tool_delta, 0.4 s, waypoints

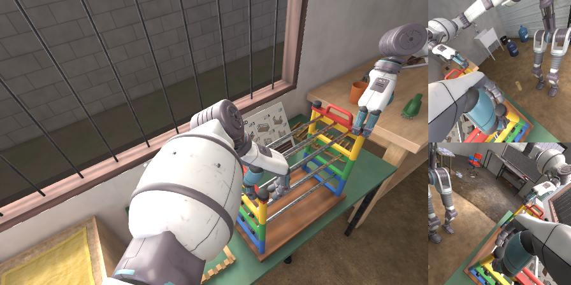R 427 505 559, 6 100 6, -73 9 -67, 33, tips 21 31 153, 34 84 154, 9 84 154. L 65 505 342, -10 99 -3, -98 -11 -18, 34, tips 21 -30 153, 34 -85 155, 9 -85 154. Base. Camera 918, -9 67 74, 99 13 0

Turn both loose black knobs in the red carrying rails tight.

R500500497500493414501t500500500i500500500m500501501 L500501497502507415499t500500500i500500500m500500500 B500500500
